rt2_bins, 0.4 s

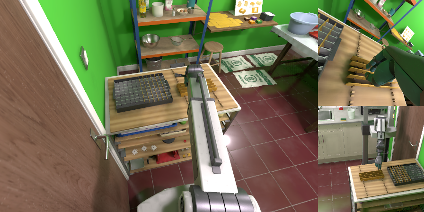R 751 -151 986, 5 -1 -100, 95 -31 5, 8, tips 15 36 122, 24 59 122, 6 59 123, -8 32 78, -18 32 70. Base. Head -10 50. Camera 30 158 1673, 63 -11 -77, -17 -99 0

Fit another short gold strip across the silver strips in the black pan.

0 117 72 124 126 125 185 232 128 128 128 128 128 128 128 128 128 128 128 128 128 128 128 128 128 128 128 128
